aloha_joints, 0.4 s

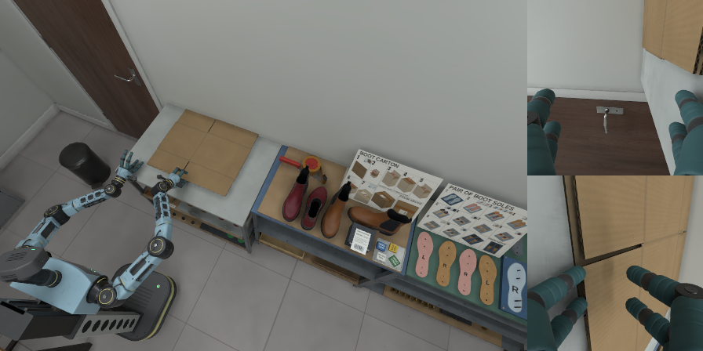R joints 97 29 -100 67 59 -51 56, 749 -193 44, 77 -3 -64, 64 -5 77, 38, tips 18 -36 131, 19 19 129, -19 19 129, -19 -37 131. L joints 59 26 -66 79 -34 -43 91, 741 113 78, 99 -6 10, 10 -1 -99, 112, tips 19 66 131, 19 -66 131, -19 -66 131, -19 66 131. Torso joints 536. Base. Camera 223 -888 1482, 42 15 -89, 34 -94 0
[1.027, 0.451, -1.147, 1.387, -0.589, -0.756, 1.593, 1.00, 0.019, 0.066, 0.131, 0.019, -0.066, 0.131, -0.019, -0.066, 0.131, -0.019, 0.066, 0.131, 1.688, 0.508, -1.739, 1.164, 1.034, -0.883, 0.969, 0.34, 0.018, -0.036, 0.131, 0.019, 0.019, 0.129, -0.019, 0.019, 0.129, -0.019, -0.037, 0.131, 0.536, 0.000, 0.000, 0.000]

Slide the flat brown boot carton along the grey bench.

[1.011, 0.482, -1.144, 1.479, -0.561, -0.807, 1.554, 1.00, 0.019, 0.066, 0.131, 0.019, -0.066, 0.131, -0.019, -0.066, 0.131, -0.019, 0.066, 0.131, 1.693, 0.547, -1.746, 1.248, 0.961, -0.882, 1.053, 0.23, 0.019, -0.024, 0.130, 0.019, 0.018, 0.129, -0.019, 0.018, 0.129, -0.019, -0.021, 0.130, 0.536, 0.000, 0.001, 0.002]
